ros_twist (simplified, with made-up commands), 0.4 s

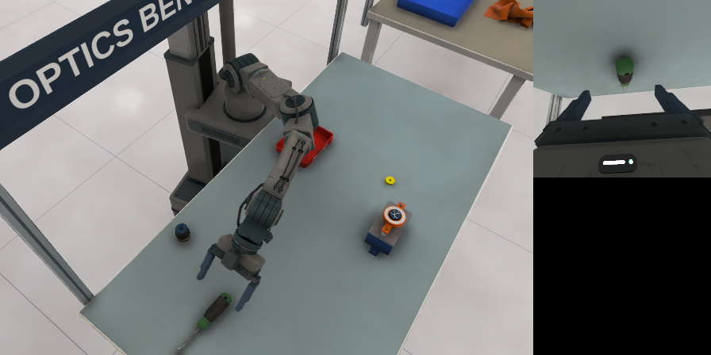R 345 -730 70, -18 -69 -70, 97 -26 0, 110. Base. Camera 575 -1040 1013, -22 56 -80, 92 40 2

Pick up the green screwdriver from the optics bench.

twist: {linear: {x: 0.006, y: 0.008, z: -0.003}, angular: {x: 0.00, y: -0.02, z: -0.02}}
gripper: {position: 0.110}
cmd_vel: {linear: {x: 0.000, y: 0.000}, angular: {z: 0.000}}
